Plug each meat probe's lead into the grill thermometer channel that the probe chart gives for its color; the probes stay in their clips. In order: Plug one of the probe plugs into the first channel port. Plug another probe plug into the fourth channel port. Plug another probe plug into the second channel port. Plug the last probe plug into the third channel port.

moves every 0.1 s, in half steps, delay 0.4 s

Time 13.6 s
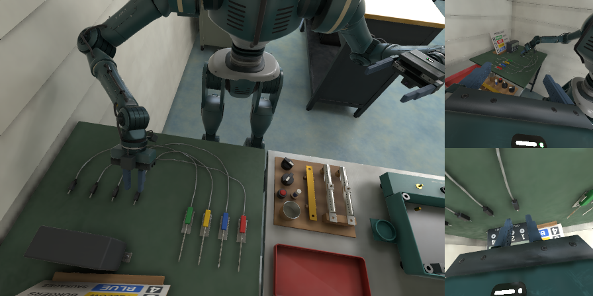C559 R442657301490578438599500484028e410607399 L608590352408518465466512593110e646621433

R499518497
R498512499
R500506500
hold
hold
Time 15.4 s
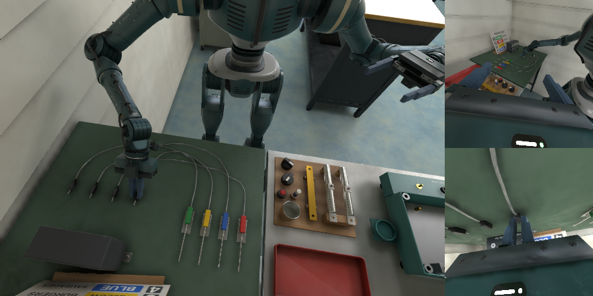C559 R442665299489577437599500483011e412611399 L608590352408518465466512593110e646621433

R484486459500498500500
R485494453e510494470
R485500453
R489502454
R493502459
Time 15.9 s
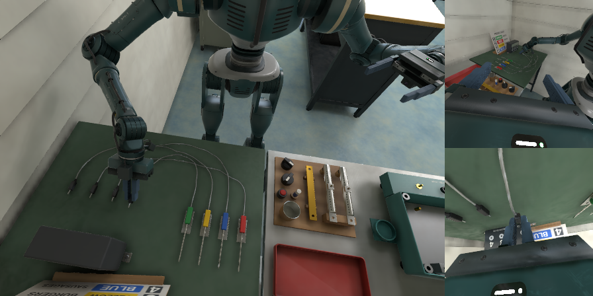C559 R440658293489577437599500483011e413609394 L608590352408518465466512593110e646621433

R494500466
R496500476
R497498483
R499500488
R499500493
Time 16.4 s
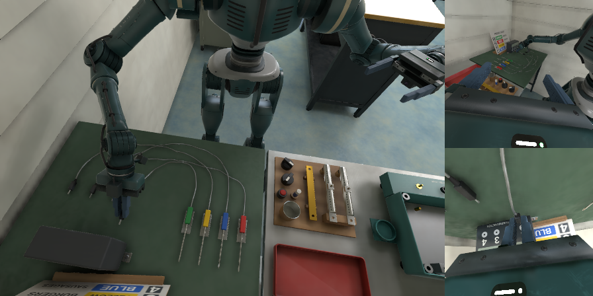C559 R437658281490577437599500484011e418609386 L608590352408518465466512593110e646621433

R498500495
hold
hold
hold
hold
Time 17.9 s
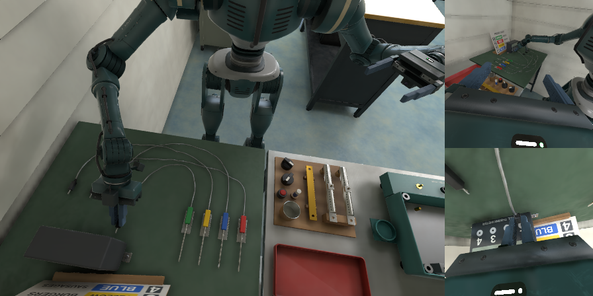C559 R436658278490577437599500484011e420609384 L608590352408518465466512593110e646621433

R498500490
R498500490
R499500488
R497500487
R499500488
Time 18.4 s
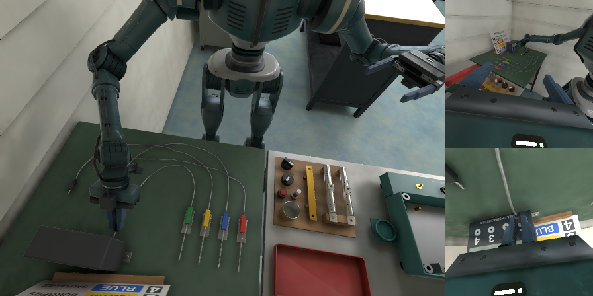C559 R435658275490577437599500484011e421609382 L608590352408518465466512593110e646621433

R497500487
R496500485
R496500485
R495500487
R495500484
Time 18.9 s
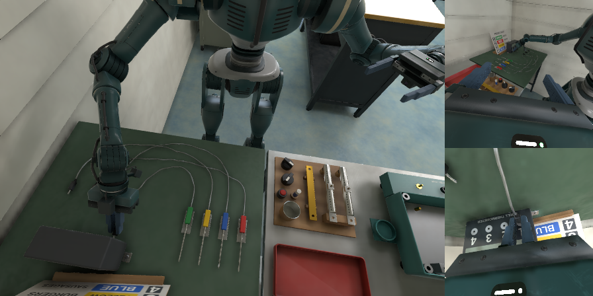C559 R435658272490577438599500484011e423609379 L608590352408518465466512593110e646621433

R495500482
R494500479
R495500484
R498500499498500499500
hold
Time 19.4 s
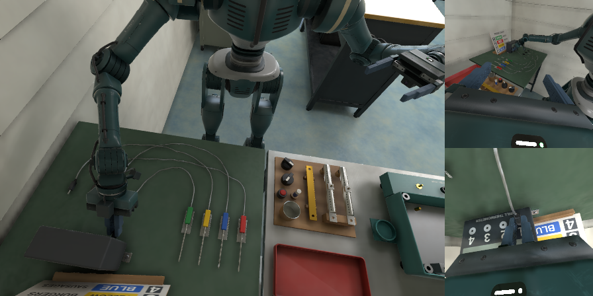C559 R435658270490578438599500484011e425609377 L608590352408518465466512593110e646621433

hold
hold
R499500497499500502500
hold
R498500499497500501500
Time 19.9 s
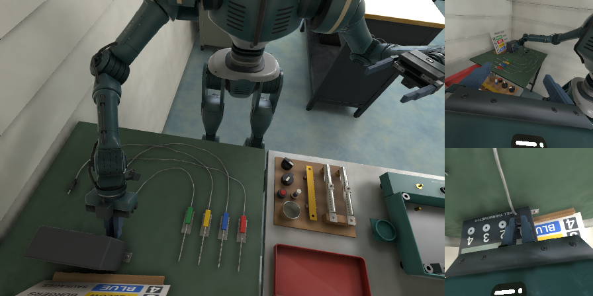C559 R435658270491578438599499484011e424609378 L608590352408518465466512593110e646621433

R496500503
R498500504
hold
hold
R498500504500500500517
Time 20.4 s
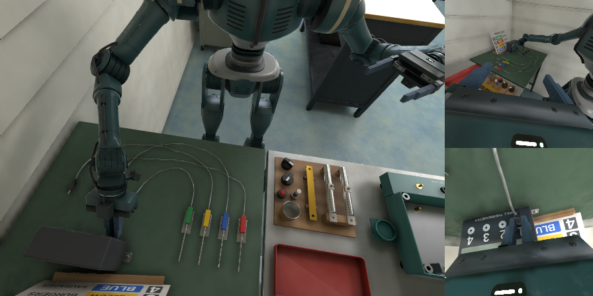C559 R435658270490577437599500485011e424609378 L608590352408518465466512593110e646621433

hold
hold
hold
R500496504
R503488513
R503478526
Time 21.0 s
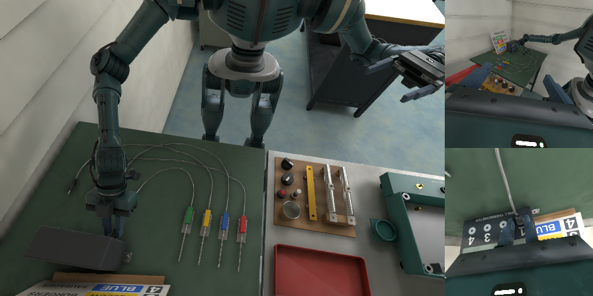C559 R435658271490577437599500485028e424609379 L608590352408518465466512593110e646621433

R503472544
R500476560
R493488568
R487498572
R480504573503500499500
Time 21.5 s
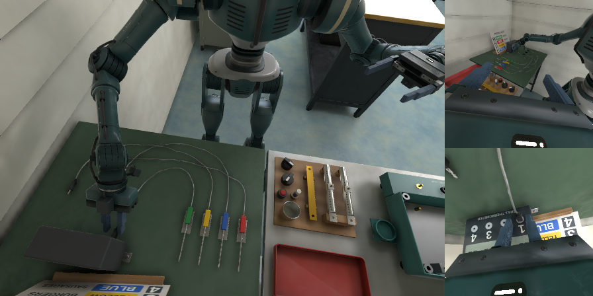C559 R435655275490577437599500485028e419608383 L608590352408518465466512593110e646621433

R475506570
R473508565
R475508555
R480506541
R486502529
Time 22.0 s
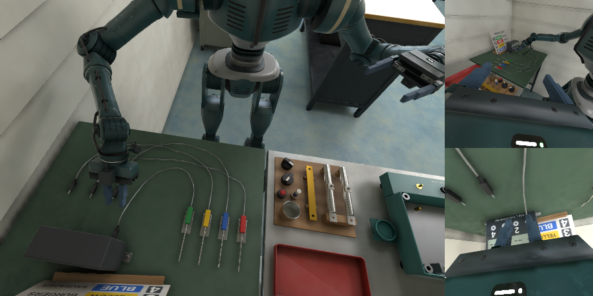C559 R432653293490577437599500485028e408604399 L608590352408518465466512593110e646621433

R491502518
R495502511
hold
R499500502
hold
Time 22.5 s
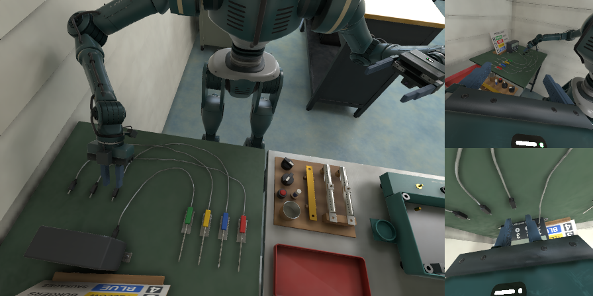C559 R427654305490577437599500485028e403598408 L608590352408518465466512593110e646621433

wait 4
R501500498
hold
hold
hold
R498508495
R496518489
R495526487
R495528487
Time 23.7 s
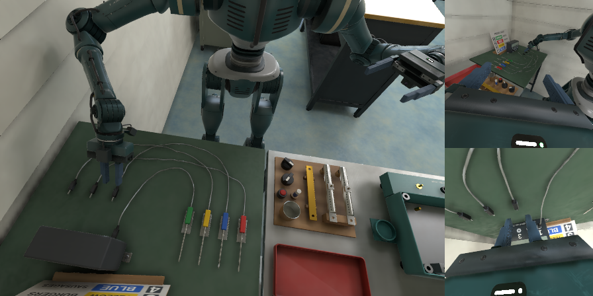C559 R426654306490577437599500485028e403598408 L608590352408518465466512593110e646621433

R496528489498502499500e507510490
R497528492
R498524495
R499520497
R501512498
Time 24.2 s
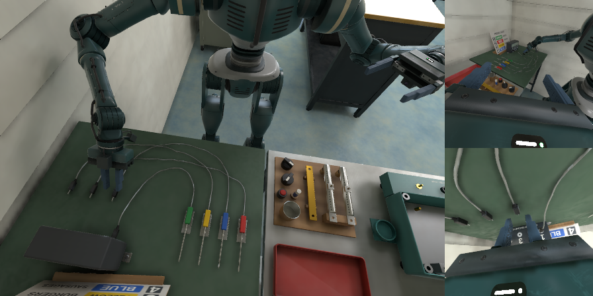C559 R425661303490577437599500484028e405601406 L608590352408518465466512593110e646621433

R501506498
R500502500
hold
R500500500500500500472
hold
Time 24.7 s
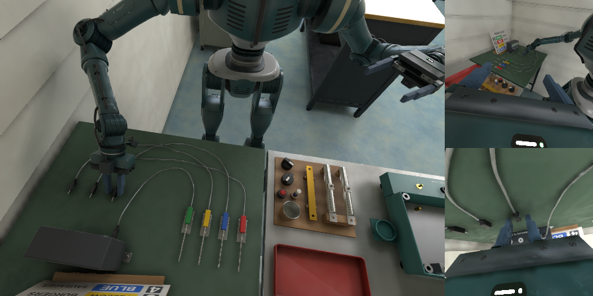C559 R425665302490577437599500484028e406604405 L608590352408518465466512593110e646621433

hold
hold
hold
hold
hold
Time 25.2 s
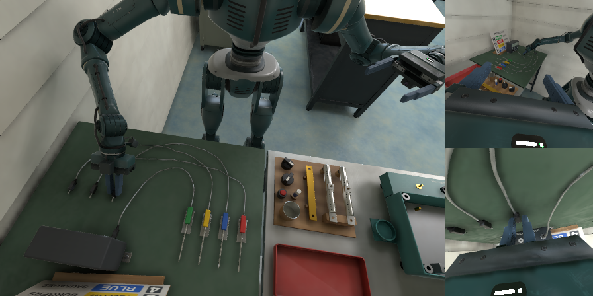C559 R425665302490577437599500484012e406604405 L608590352408518465466512593110e646621433

hold
R498490499
R497478496
R493464492
R486456487
R472458480
R458470477
R450486475499498502500
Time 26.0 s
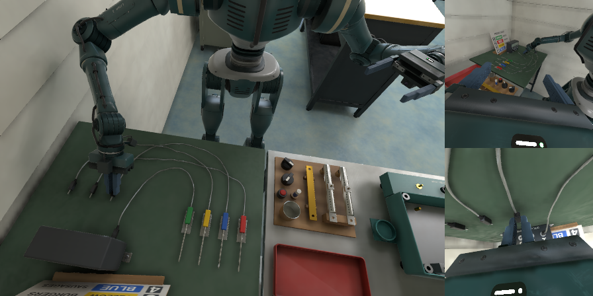C559 R424661301490577437599500484011e406602405 L608590352408518465466512593110e646621433

R449500473
R453510468
R459512462
R473512460
R488510461
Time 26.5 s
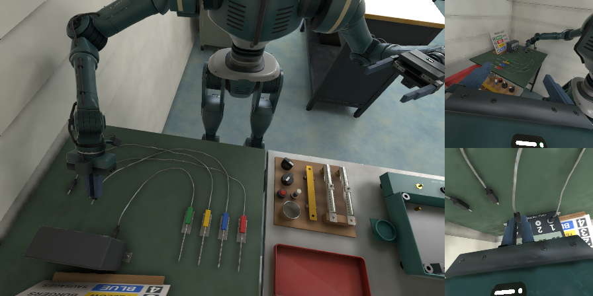C559 R414655295490577437599500485011e405599402 L608590352408518465466512593110e646621433

R496506467
R496504476
R497500483
R499500488
R499500493
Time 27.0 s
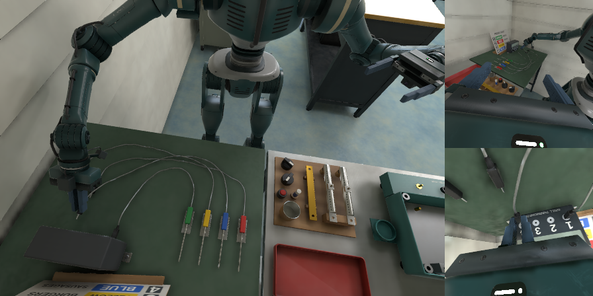C559 R407657285490577437599500485011e410603394 L608590352408518465466512593110e646621433

hold
R498500499
hold
hold
hold
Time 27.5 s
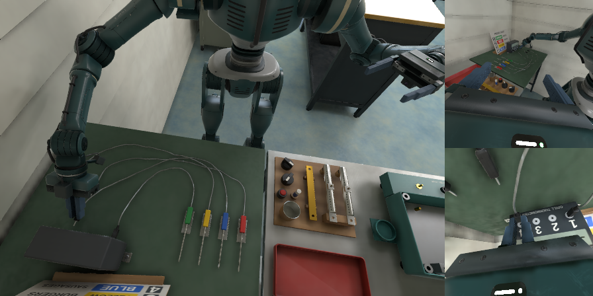C559 R407658282490577437599500485011e412604391 L608590352408518465466512593110e646621433

R499500497
R499500493
R498500490
R496502489
R496502489
R497500487
R499498488
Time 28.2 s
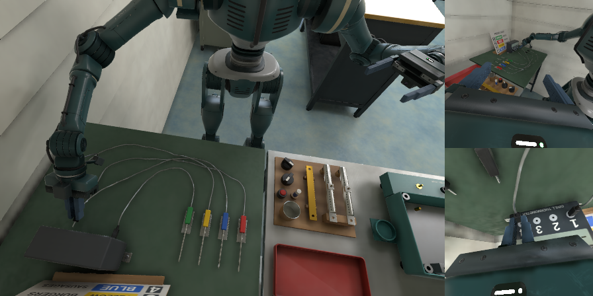C559 R406658281490577437599500485011e413604390 L608590352408518465466512593110e646621433

R499500488
R496500489
R499500488
R497500487
R496500485
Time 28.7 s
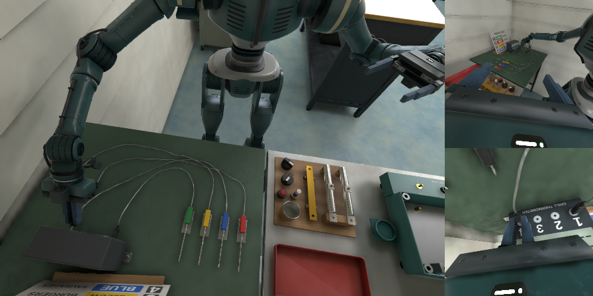C559 R406658278490577437599500485011e415604387 L608590352408518465466512593110e646621433

R496500485
R496500485
R496500485
R495500482
R494500479
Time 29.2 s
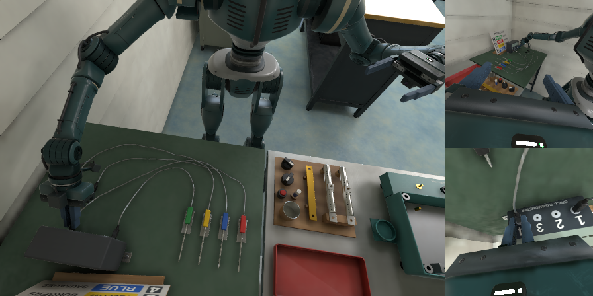C559 R406658276490577437599500485011e416604384 L608590352408518465466512593110e646621433

R495500482
R498500499497500501500
hold
hold
R499500497
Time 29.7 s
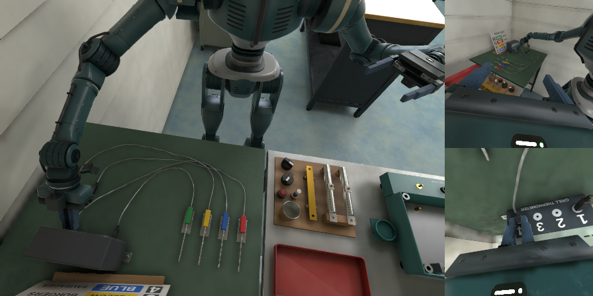C559 R405658274491578438599500485011e418604382 L608590352408518465466512593110e646621433

hold
hold
R500498500
R499498502
R500498504
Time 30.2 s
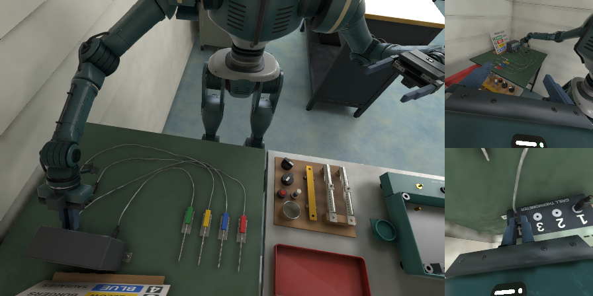C559 R405658274490577437599500485011e417604383 L608590352408518465466512593110e646621433

hold
hold
R500498500
hold
hold
hold
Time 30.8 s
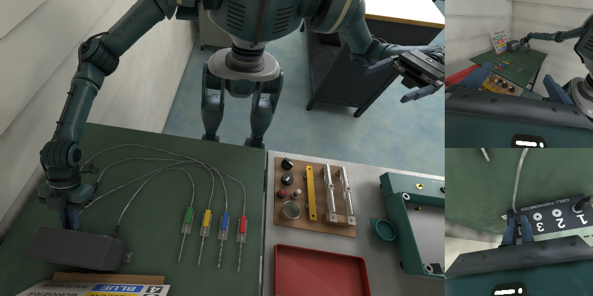C559 R405658274490577437599500485011e417605383 L608590352408518465466512593110e646621433

R499498502500500500517
hold
hold
hold
hold
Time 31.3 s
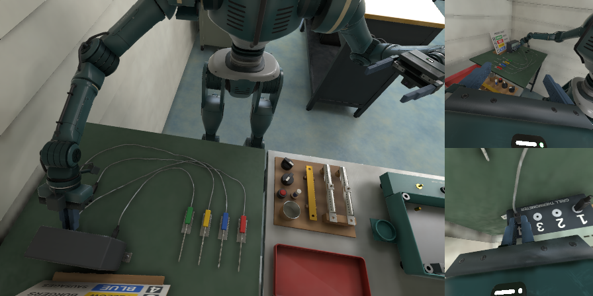C559 R405658274490577437599500485017e417604383 L608590352408518465466512593110e646621433

R503494508
R504486520
R503476535
R504472546
R507480555
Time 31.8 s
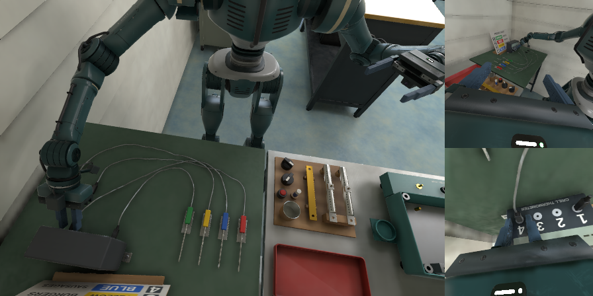C559 R406657275490577437599500485028e416604384 L608590352408518465466512593110e646621433

R509492560500500500500
R508502562498500499500
R506504561
R503506562
R504508560
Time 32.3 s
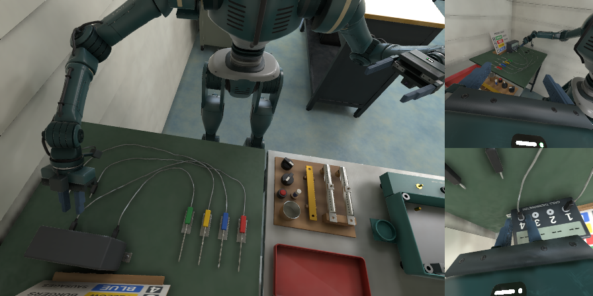C559 R407652288490577437599501485028e408600397 L608590352408518465466512593110e646621433

R504508551
R503506539
R501504525
R501504516
R502502510
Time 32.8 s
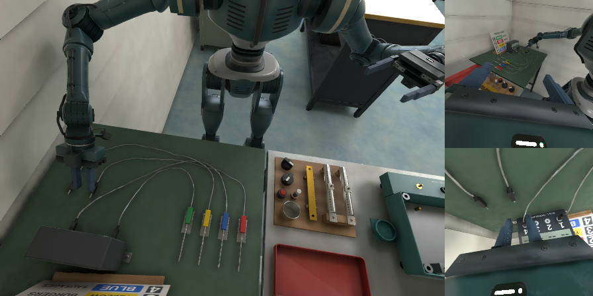C559 R408653303490576436599500485028e401594410 L608590352408518465466512593110e646621433

hold
R499500502500502500500
hold
hold
R497510496
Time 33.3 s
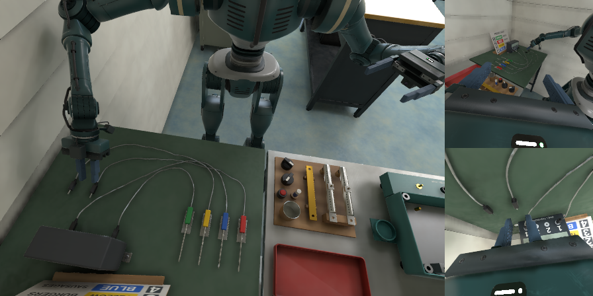C559 R409654308490576436599500485028e400591413 L608590352408518465466512593110e646621433

R497520492
R496526489
R496528489
R495528493498502499500
R496528494
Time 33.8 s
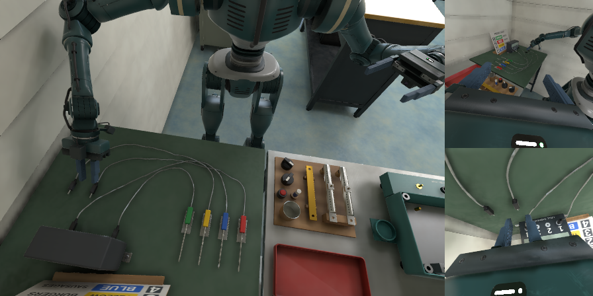C559 R408656307490576436599500484028e400592413 L608590352408518465466512593110e646621433

R498524495
R500518496
R501510498
R500506500
hold
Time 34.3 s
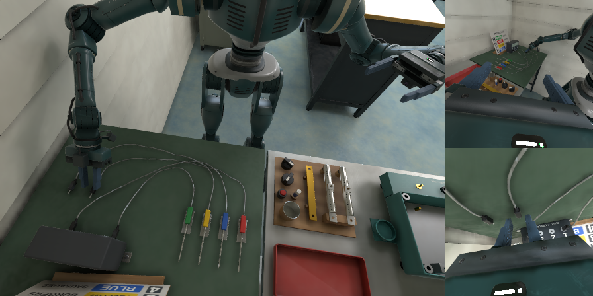C559 R407663305490576436599499483028e402598410 L608590352408518465466512593110e646621433

hold
R500500500500500500472
hold
hold
hold
hold
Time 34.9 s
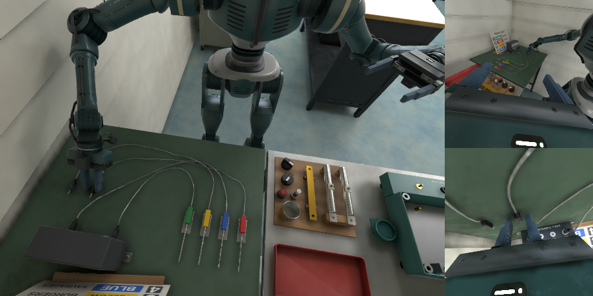C559 R407665305490576436599499483028e403599410 L608590352408518465466512593110e646621433

hold
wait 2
R501490498
R502478496
R504464491
R512456486
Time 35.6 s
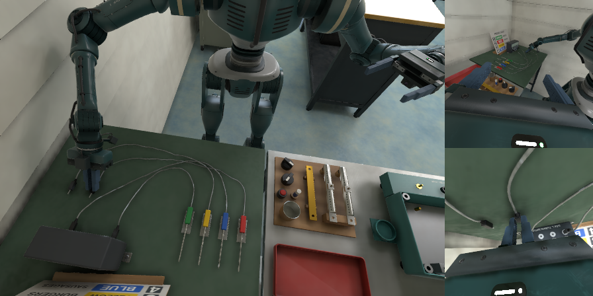C559 R407665305490576436599499483011e403599410 L608590352408518465466512593110e646621433

R523456476
R535464470
R545480467499498502500e513514469
R550494467
R550502467
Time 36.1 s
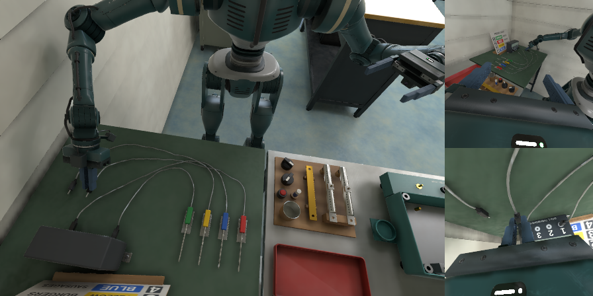C559 R410656301489576436599500483011e403597409 L608590352408518465466512593110e646621433

R548508466
R542512460
R533516456
R517514457
R503512462500498500500
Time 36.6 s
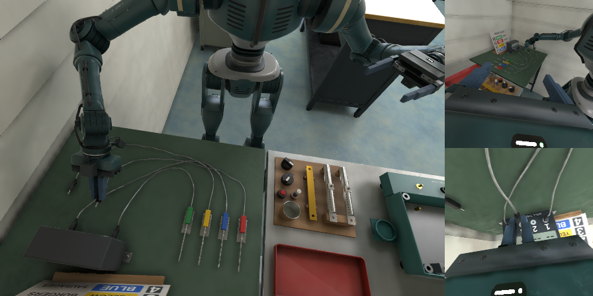C559 R422654292489576435599500484011e408603400 L608590352408518465466512593110e646621433

R495508469
R495502473
R497500483
R499500488
R498502495
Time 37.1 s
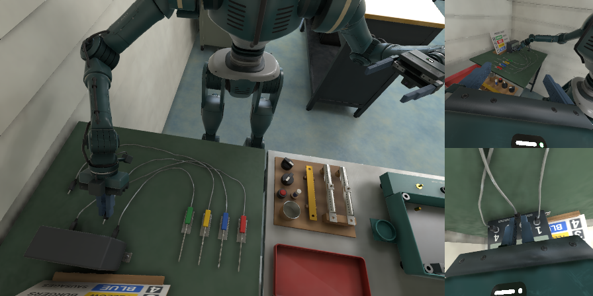C559 R426657282490576436599500485011e415608390 L608590352408518465466512593110e646621433

R499500497
R499500497
hold
hold
hold
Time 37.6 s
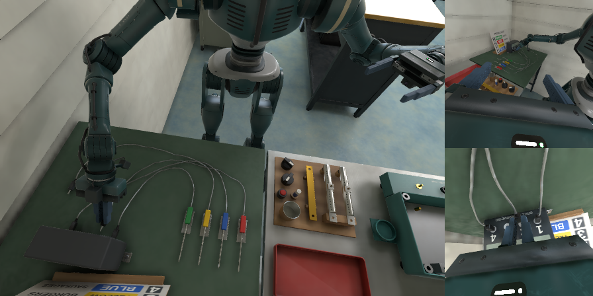C559 R426658279490576436599500485011e416608388 L608590352408518465466512593110e646621433

R501500498
R501500494
R501500489
R499500488
R499500488
R499500488
R499500488
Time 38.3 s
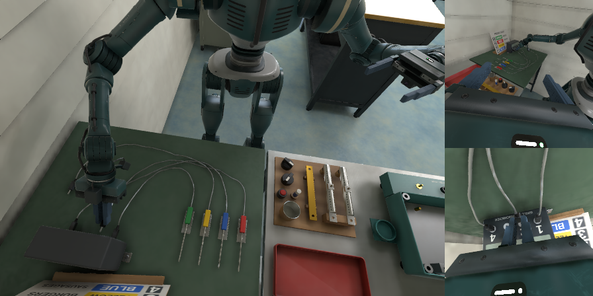C559 R426658278490576436599500485011e417608386 L608590352408518465466512593110e646621433

R499500488
R499500488
R497500487
R496500485
R496500485
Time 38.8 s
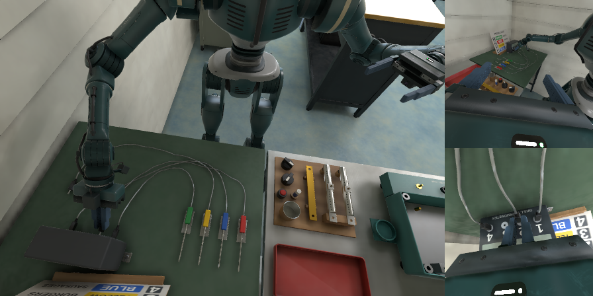C559 R426658275490576436599500485011e419609384 L608590352408518465466512593110e646621433

R496500485
R495500482
R494500479
R495500482
R499502497500500500500
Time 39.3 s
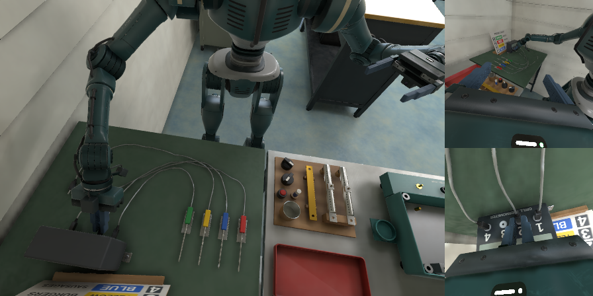C559 R425658273490577436599500485011e421608382 L608590352408518465466512593110e646621433

R499500497497500501500
hold
R499500497
hold
hold
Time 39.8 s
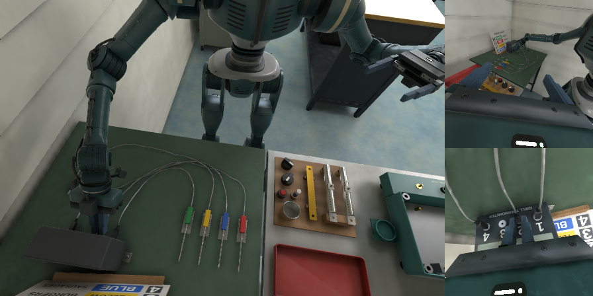C559 R425658272491577437599500485011e421608381 L608590352408518465466512593110e646621433

R500498500
R501498503
hold
hold
R500498500
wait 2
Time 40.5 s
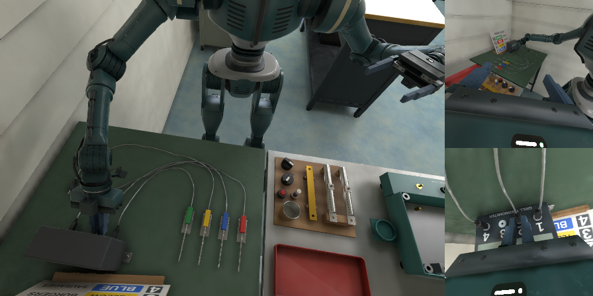C559 R425658272490576436599500485011e421608381 L608590352408518465466512593110e646621433

hold
R499498502500500500517
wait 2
R500502500
hold
R502494510
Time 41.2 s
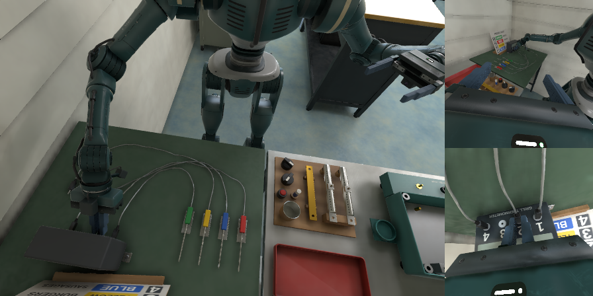C559 R425658272490576436599500485019e421608381 L608590352408518465466512593110e646621433

R501484521
R498476537
R495472551
R476480566
R454494575500502500500
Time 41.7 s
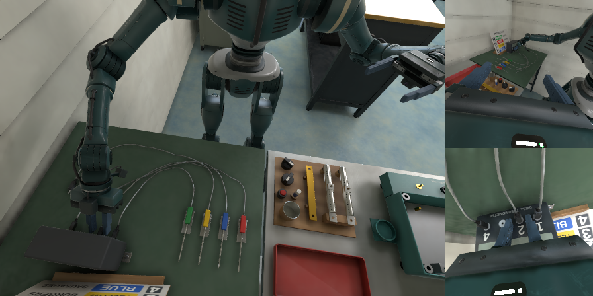C559 R425657273490576436599500485028e419608383 L608590352408518465466512593110e646621433

R435502577498502499500
R425506572
R421506566
R421508561
R430506552
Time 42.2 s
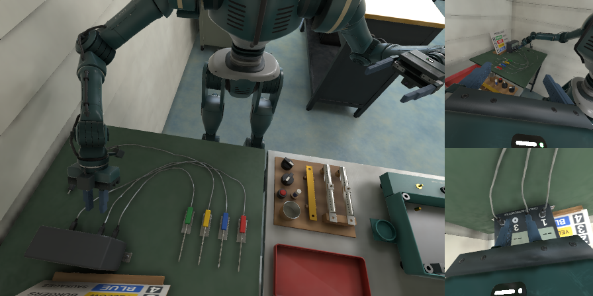C559 R419652289489576436599500484028e407602400 L608590352408518465466512593110e646621433

R441504543498500499500
R456504532
R465504525
R479502516
R488502510
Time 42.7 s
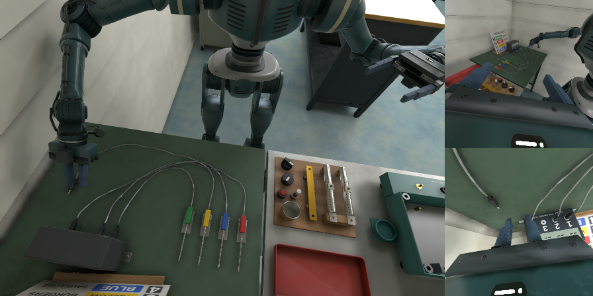C559 R399653306490575435599500484028e400590414 L608590352408518465466512593110e646621433

R493502505
R496502505
hold
R500500500
hold
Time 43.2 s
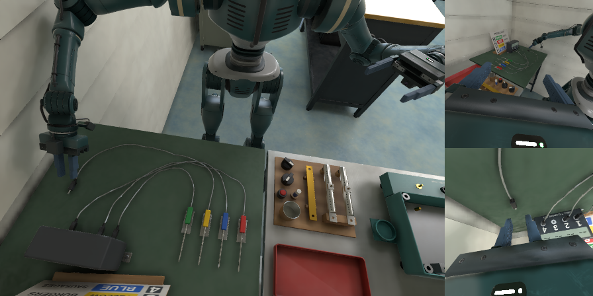C559 R392654310490575434599500484028e398586417 L608590352408518465466512593110e646621433

hold
R498510495
R496518489
R497524487499500502500
R497526487
R496528489
